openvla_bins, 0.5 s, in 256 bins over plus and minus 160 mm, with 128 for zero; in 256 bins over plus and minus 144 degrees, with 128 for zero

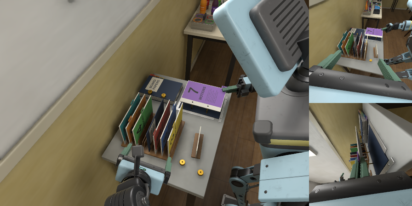R 366 -65 1134, -99 17 2, 11 57 82, 4. L -17 150 625, 17 -28 94, 95 31 -9, 110. Base. Camera 900, -6 -66 -75

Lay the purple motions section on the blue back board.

128 139 138 128 128 128 0 128 128 128 128 128 128 255 128 128 128
